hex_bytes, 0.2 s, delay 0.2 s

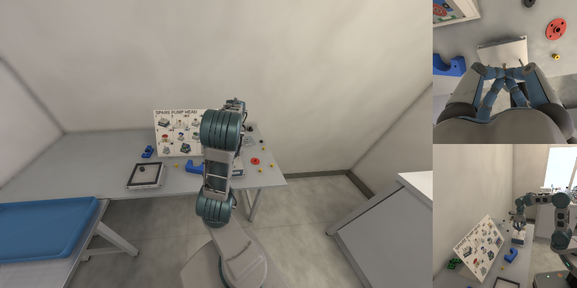R 86 559 562, 0 100 0, 62 0 -79, 8, tips 0 -14 155, 12 0 155, 0 13 155, -14 0 155. Base. Head -28 41. Camera 1555, 0 66 76, 100 0 0

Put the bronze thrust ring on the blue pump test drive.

803800818800800800FFF800800800800800800800800800800800800800800800800800
